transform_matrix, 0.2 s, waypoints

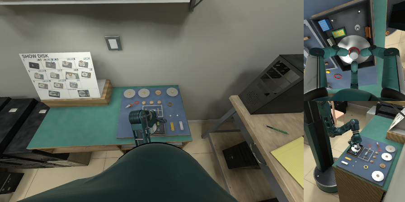R 384 60 897, 0 0 -100, -82 58 0, 35, tips 0 -26 136, 23 13 136, -22 13 136. Base. Head 7 54. Camera 103 9 1576, 58 7 -81, 12 -99 0
matrix: -0.579 -0.815 0.003 0.384 -0.815 0.579 -0.003 0.060 0.001 -0.004 -1.000 0.897; gripper: 0.035; thumb: 0.000 -0.026 0.136; index: 0.023 0.013 0.136; middle: -0.022 0.013 0.136
base: 0.000 0.000 0.000
head: 0.122 0.943

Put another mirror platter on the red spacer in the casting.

matrix: -0.571 -0.821 0.003 0.384 -0.821 0.571 -0.002 0.060 0.000 -0.003 -1.000 0.906; index: 0.022 0.013 0.137; middle: -0.022 0.013 0.137
head: 0.118 0.943
